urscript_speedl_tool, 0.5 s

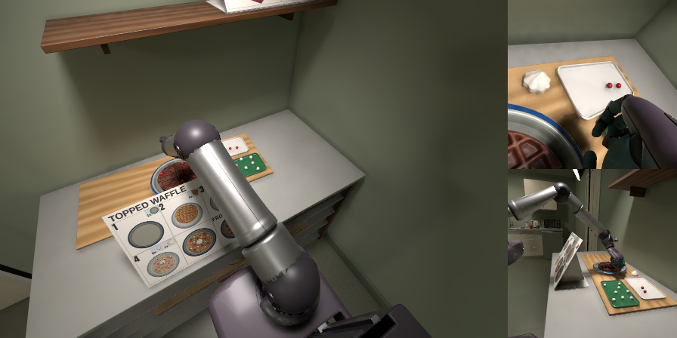R -249 738 662, 0 100 0, 55 0 83, 9, tips 17 30 107, 18 65 108, 6 44 74, -10 40 66, -21 39 59. Base. Camera 807, 0 76 65, 100 0 0

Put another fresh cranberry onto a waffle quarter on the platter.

speedl(in_tool([-0.029, 0.217, 0.003, 0.00, 0.00, 0.00]), a=5)
rq_move(230)
set_thumb([0.000, 0.000, 0.000])
set_index([0.000, 0.000, 0.000])
set_middle([0.000, 0.000, 0.000])
set_ring([0.000, 0.000, 0.000])
set_little([0.000, 0.000, 0.000])
set_base([0.000, 0.000, 0.000])
